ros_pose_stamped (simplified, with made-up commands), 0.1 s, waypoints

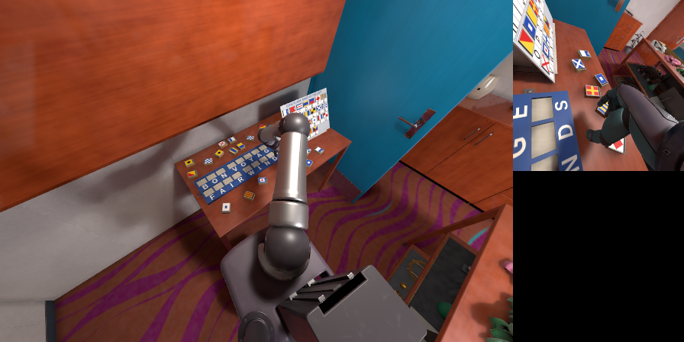R 555 -368 90, 11 -8 -99, -53 -85 1, 35, tips 15 13 125, 15 82 126, 6 43 74, -10 40 66, -21 39 59. Base. Camera 7 116 901, 52 -29 -81, -48 -88 0
pose: {position: {x: 0.5552, y: -0.3681, z: 0.0901}, orientation: {x: 0.960, y: -0.273, z: 0.064, w: 0.021}}
gripper: {position: 0.0347}
thumb: {thumb_x: 0.0147, thumb_y: 0.0128, thumb_z: 0.1249}
index: {index_x: 0.0149, index_y: 0.0817, index_z: 0.1260}
middle: {middle_x: 0.0063, middle_y: 0.0432, middle_z: 0.0744}
ring: {ring_x: -0.0096, ring_y: 0.0404, ring_z: 0.0657}
little: {little_x: -0.0211, little_y: 0.0393, little_z: 0.0594}
base: {forward: 0.0000, left: 0.0000, turn_left: 0.000}

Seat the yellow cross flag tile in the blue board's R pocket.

pose: {position: {x: 0.5498, y: -0.3812, z: 0.0887}, orientation: {x: 0.968, y: -0.244, z: 0.057, w: 0.017}}
gripper: {position: 0.0443}
thumb: {thumb_x: 0.0148, thumb_y: 0.0060, thumb_z: 0.1247}
index: {index_x: 0.0150, index_y: 0.0877, index_z: 0.1258}
middle: {middle_x: 0.0063, middle_y: 0.0432, middle_z: 0.0746}
ring: {ring_x: -0.0096, ring_y: 0.0402, ring_z: 0.0655}
little: {little_x: -0.0206, little_y: 0.0393, little_z: 0.0585}
